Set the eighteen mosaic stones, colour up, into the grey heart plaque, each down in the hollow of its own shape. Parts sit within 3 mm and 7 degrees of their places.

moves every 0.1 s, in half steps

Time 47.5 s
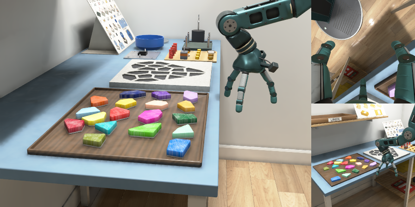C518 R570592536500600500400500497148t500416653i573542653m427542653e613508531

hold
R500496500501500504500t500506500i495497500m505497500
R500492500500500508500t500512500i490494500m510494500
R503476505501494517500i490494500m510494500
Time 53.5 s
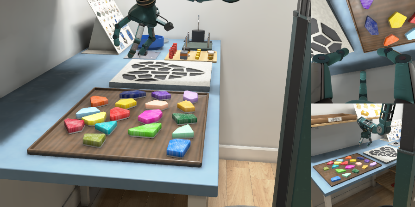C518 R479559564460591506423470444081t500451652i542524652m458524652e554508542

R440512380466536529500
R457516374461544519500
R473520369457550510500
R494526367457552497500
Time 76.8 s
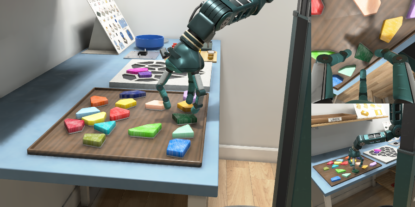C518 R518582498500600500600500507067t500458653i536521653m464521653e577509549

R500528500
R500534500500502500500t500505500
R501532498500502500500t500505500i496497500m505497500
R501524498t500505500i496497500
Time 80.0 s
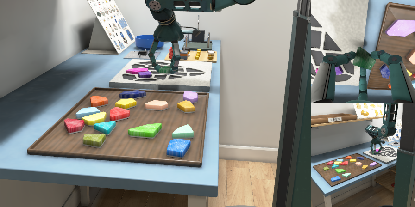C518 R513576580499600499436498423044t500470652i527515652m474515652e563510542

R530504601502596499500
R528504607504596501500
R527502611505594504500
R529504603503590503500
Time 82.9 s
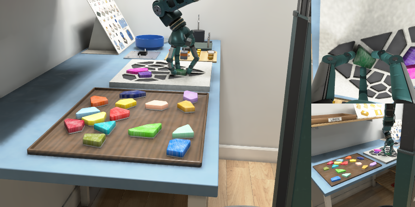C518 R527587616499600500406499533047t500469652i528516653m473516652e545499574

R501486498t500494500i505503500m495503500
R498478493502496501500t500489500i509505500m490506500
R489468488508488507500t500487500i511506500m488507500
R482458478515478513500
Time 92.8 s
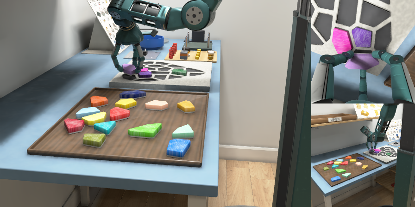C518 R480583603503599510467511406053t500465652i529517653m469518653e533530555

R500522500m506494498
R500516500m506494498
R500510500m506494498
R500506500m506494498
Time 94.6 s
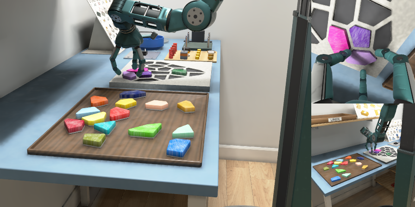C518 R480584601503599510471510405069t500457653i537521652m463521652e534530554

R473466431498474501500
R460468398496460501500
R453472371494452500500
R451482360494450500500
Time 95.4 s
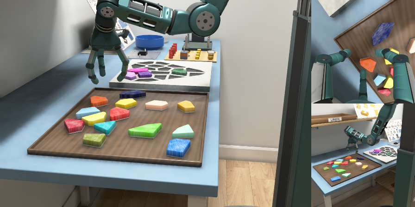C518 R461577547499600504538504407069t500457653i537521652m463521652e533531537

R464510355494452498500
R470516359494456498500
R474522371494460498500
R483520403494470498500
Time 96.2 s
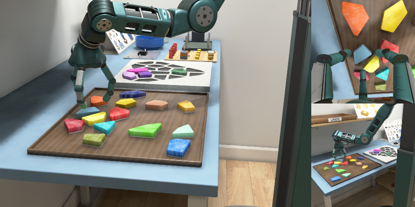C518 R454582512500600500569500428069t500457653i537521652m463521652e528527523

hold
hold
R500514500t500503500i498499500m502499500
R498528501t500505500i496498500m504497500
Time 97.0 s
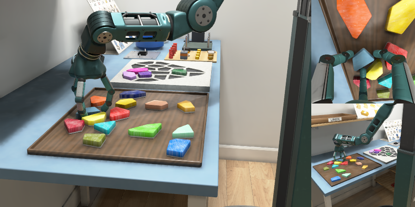C518 R454590512501600500569500428055t500465653i532518652m469518652e527527523

R500506500t500505500i496498500m504497500
Rt500505500i496498500m504497500
R500500500t500505500i496498500m504497500
Rt500501500i496498500m501499500
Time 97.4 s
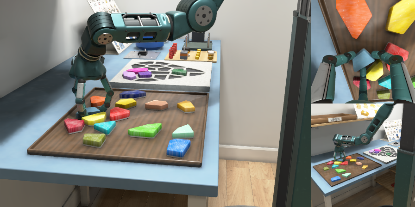C518 R454590512500600500569500428047t500469653i527516653m472516653e527527523

Ri496498500
Rt500503499i498499499m503498499
Rt500508498i495497498m508495498
Ri495497498
hold
Rt500506498i495497498
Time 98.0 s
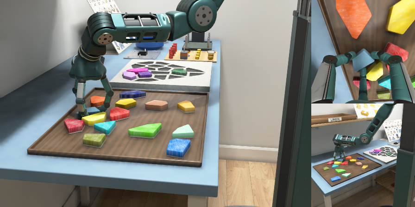C518 R454591512500600500569500428044t500470653i526515652m473516653e527527523

hold
Rm507496497
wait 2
R500488500499500502500
R502474501
R503464503500504500500
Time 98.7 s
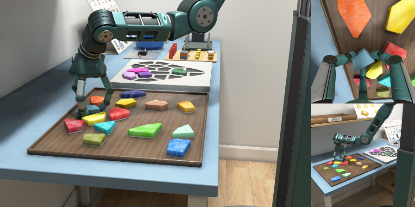C518 R454588512499600500569500428044t500470653i526515652m473516652e528527524

R507460511500508500500
R524460532502526501500
R545466558502546501500
R571474582502568501500
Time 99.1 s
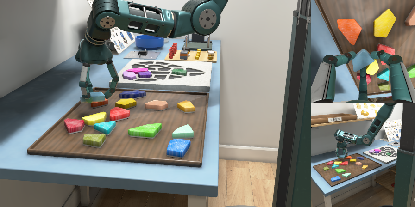C518 R459580519499600501554501416044t500470653i526515652m473516652e531529526

R587482599501584502500
R570484607499588516500m506495498
R542482609498582533500
R522482607497578543500m506495498
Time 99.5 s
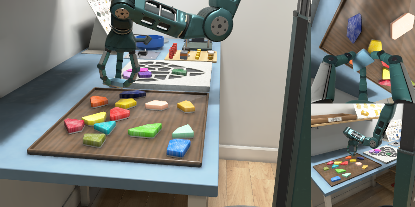C518 R473576541486599502495502400044t500470653i526515652m473516652e543535534

R511480602496576549500m506495498
R505482587487572550500m506495498
R501484571481570551500m506495498
R497486551473568548500m506495498
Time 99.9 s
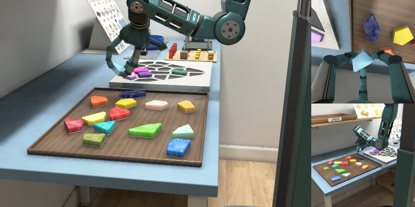C518 R474572560454588510446481418044t500470653i526515652m473516652e553538540

R492488533465568546500m506495498
R488490519457568545500m506495498
R489492509450568541500i496497499m506495498
R491492502443572537500i496497499m506494498
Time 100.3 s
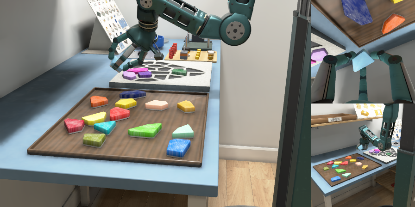C518 R471569565433573514428440464044t500470653i526515652m473516652e558539542

R495496494438574531500i496497499m506494498
R503498490432576523500m506494498
R512500487428576516500m506494498
R521502486427574505500m506494498
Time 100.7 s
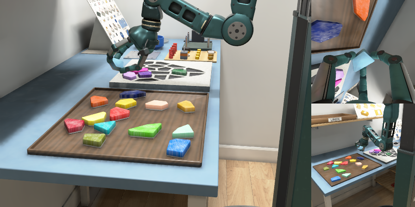C518 R471569564429568520441428538044t500470653i526515652m473516652e561539542

R530506484428572497500m506494498
R538508486430570489500m506494498
R545510491434568484500m506494498
R550510501439566480500m506494498
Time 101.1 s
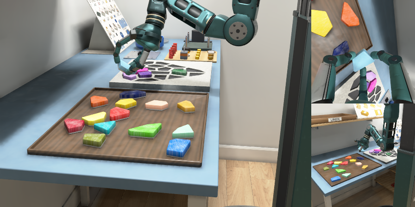C518 R479571561444582515474465590044t500470653i526515652m473516653e564539542

R553512510445566475500m506494498
R559516526448568472500i496497499m506494498
R562518544453570469500i496497499m506494498
R564516563462574468500i496497499m506494498
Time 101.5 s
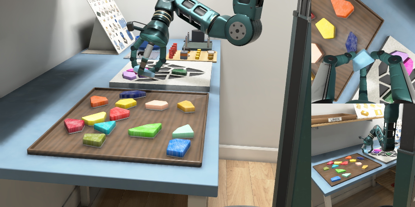C518 R493574566468595503521504598045t500470653i526515652m473516653e565539543

R567516577467576465500m506494498
R564516586472578469500m506494498
R555514596479580473500m506494498
R531508610488584484500m506494498
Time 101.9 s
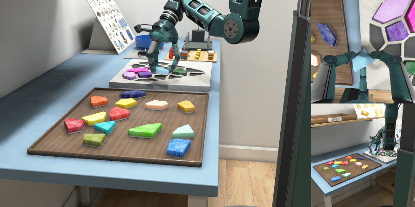C518 R507578584489599493573513567045t500470653i526515652m473516653e564539548

R510504618495584494500m506494498
R503504595500564500500m506494497
R502502563504540501500m506494497
R501500532504520499500i496497498m506494497
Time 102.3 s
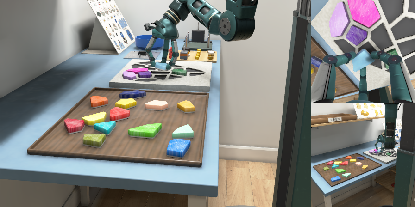C518 R508579604488599495596513525044t500470653i526515652m473516652e562538554

Ri496497499m505494498
Ri496497499m505494498
R500500500502500501500i497497499m506494498
Ri496497499m506494498
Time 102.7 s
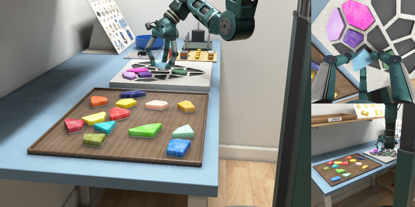C518 R508579605488599497597513523044t500470653i526515652m473516652e562538554

Ri496497499m506494498
R500498500i497497499m506494498
Ri497497498m506494498
R500500500i497497498m506494498
R500510500500498500500i497497499m506493498
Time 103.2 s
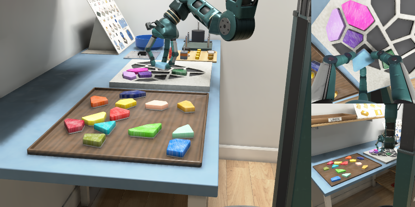C518 R508579605487599497597513523045t500470653i526515652m473516652e562538554

R499522502501496498500i497497499m506493498
R499528502i497497499m506493498
R498526499i497497499m506494498
R498522499i497497499m505494498
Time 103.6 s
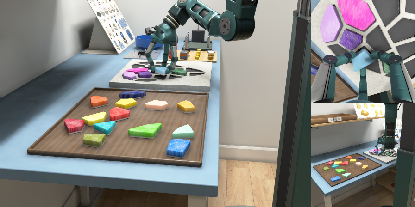C518 R508584605488599497596512524045t500470653i526515652m473516653e562538554

R500516500i497497499m506493498
R500510500i497497499m506493498
R500506500i497497499m506493498
Ri497497499m506494497
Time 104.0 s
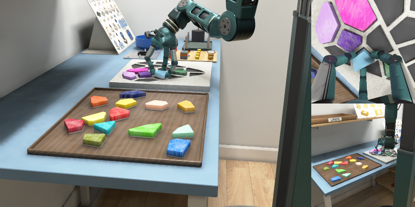C518 R508587605488599497596512524045t500470653i526515652m473516653e563538553

Ri497497499m506494497
Ri497497499m505494498
Ri497497499m505494498
Rt500505498i498498499m504495498
Rt500502500i499499500m501498500
R500500500500498500500t500499500i501500500m499500500
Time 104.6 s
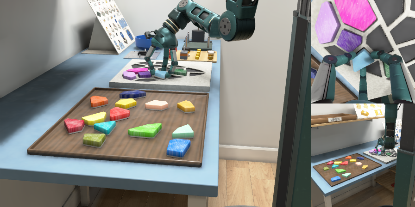C518 R508587605488599497596512524045t500470653i527515652m473516653e563538553

Rt500498500i501501500
Rt500498500i502501500m498501500
R501498498t500498500i503502500m498501500
R501494498t500494500i505503500m495503500
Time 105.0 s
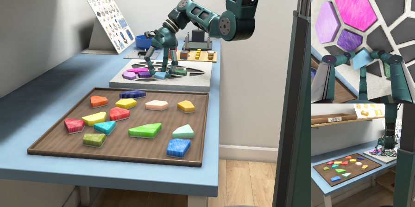C518 R508587605488599497596512525049t500468653i528516652m471517653e562538553

R499486496t500489500i509505500m491505500
R495478490500498500500
R483470466501490498500
R471466437501482496500
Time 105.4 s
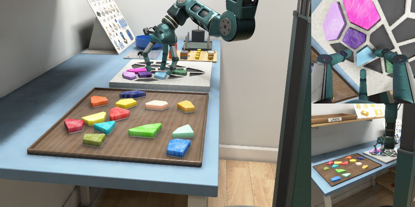C518 R506582602489599497595511528068t500457653i536521652m463521653e562538552

R458468406504474495500
R447474384504468493500
R444486374502464492500
R444500374502462492500
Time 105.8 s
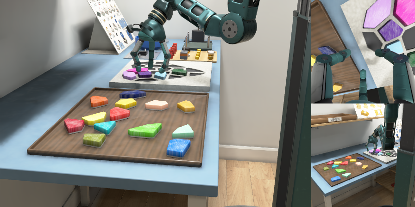C518 R496577579495600498587505549070t500457653i537521652m462522653e562539547

R445514379502460494500
R448522388501464496500
R460522417501474496500
R474518446501482498500
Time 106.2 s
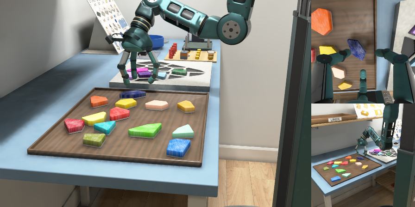C518 R486581556500600500572500569070t500457653i537521652m462522653e558539544

R487510475
R496504493499498502500
hold
hold
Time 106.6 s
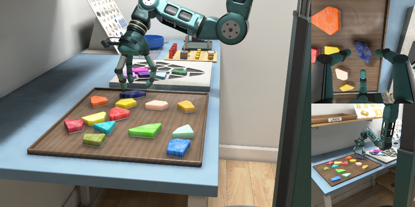C518 R484582552500600500569500572070t500457653i537521652m462522653e558539544

hold
R498514501t500506500i496498500m505497500
R498528501
R498534501t500506500i496498500
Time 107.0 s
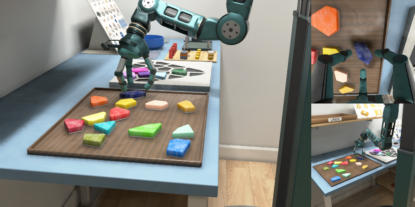C518 R484585553500600500569500572063t500461653i535520652m465520653e558539544

R500532500t500506500i496497500m505497500
R500524500t500506500i496497500m505497500
R500516500t500506500i496497500m505497500
Rt500506500i496498500m505497500
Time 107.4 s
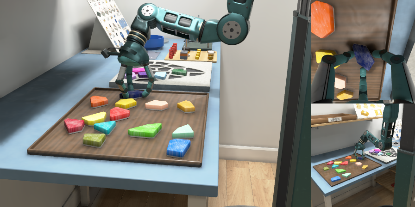C518 R484590553500600500569500572051t500467653i530518652m471517653e558539544

Rt500501500i496498500m505497500
Ri496498500m505497500
Rt500504499i497498499m503498499
Rt500508498i493496498m507496497
hold
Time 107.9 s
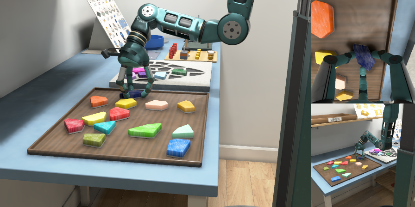C518 R484591553500600500569500572045t500471653i529516653m474515653e558539544

hold
hold
hold
R500498500m505498498
R500488500
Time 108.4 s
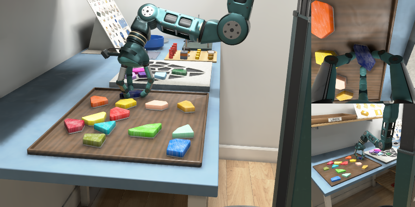C518 R484591553500600500569500572044t500472653i529517653m475515652e558539544

R500476500
R501464504500502500500
R503458511t500504498i493497497m505499498
R508458536502504501500i493497497m505499498
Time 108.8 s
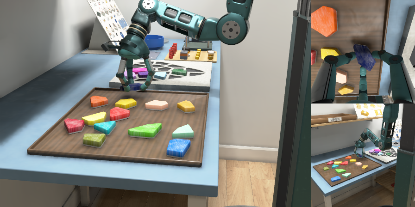C518 R484584554499600500570500571044t500472653i529517653m475515652e558539544

R516460563506508502500m505499499
R527470592508512500500i493497498m505499499
R533484612510512501500i492497498m505499499
R535496617512512502500i492497498m506500499
